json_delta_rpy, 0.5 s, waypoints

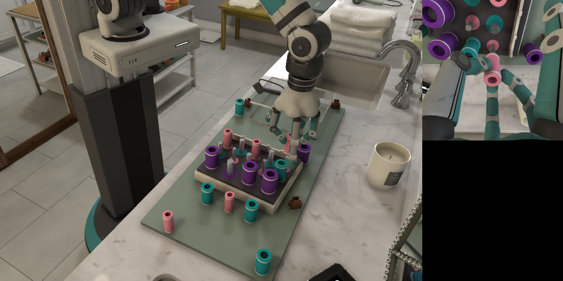R 631 94 156, 0 0 -100, 58 82 0, 17, tips 0 -16 145, 93 -30 144, 10 14 146, -10 13 146, -90 -29 145. Base. Camera 971 -500 672, -57 54 -62, 69 73 0

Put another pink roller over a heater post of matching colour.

{"arm": {"position": {"x": -0.4, "y": 0.5, "z": -4.6}, "rotation": {"roll": 0.2, "pitch": 0.1, "yaw": -0.1}, "grip": 0.02, "thumb": {"thumb_x": 0.0, "thumb_y": 13.5, "thumb_z": -7.7}, "index": {"index_x": 0.7, "index_y": -0.1, "index_z": -0.6}, "middle": {"middle_x": -7.5, "middle_y": -10.2, "middle_z": -7.0}, "ring": {"ring_x": 8.5, "ring_y": -10.1, "ring_z": -7.3}, "little": {"little_x": -0.1, "little_y": 0.1, "little_z": 0.0}}, "base": {"forward": 0.1, "left": 0.0, "turn_left": 0.0}}
